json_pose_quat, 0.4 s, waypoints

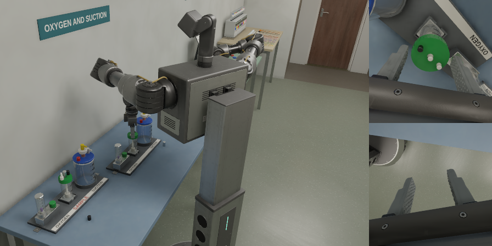R 359 -399 283, 0 0 -100, 75 -66 0, 52. L 514 48 147, 0 0 -100, -85 53 0, 69. Base. Camera -844 939 1052, 65 -61 -46, -67 -74 6
{"right": {"position": [0.359, -0.399, 0.283], "rotation": [0.001, -0.912, -0.410, 0.002], "gripper": 0.052}, "left": {"position": [0.514, 0.048, 0.147], "rotation": [0.001, 0.483, -0.875, 0.001], "gripper": 0.069}, "base": [0.000, 0.000, 0.000]}

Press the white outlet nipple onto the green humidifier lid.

{"right": {"position": [0.358, -0.399, 0.284]}, "left": {"position": [0.525, 0.070, 0.186], "rotation": [0.000, 0.508, -0.862, 0.001]}}
